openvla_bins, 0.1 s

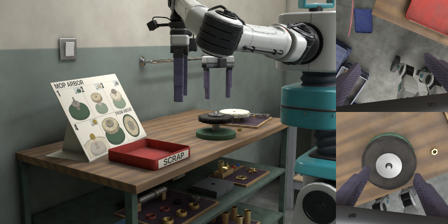R 210 -70 1751, 1 99 17, 93 -7 36, 88. L 37 -51 1182, 0 99 17, 12 -17 98, 128. Base. Camera 1227, -1 -99 -17

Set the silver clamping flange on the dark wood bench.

128 128 128 128 130 129 174 128 128 128 128 128 128 255 128 128 128
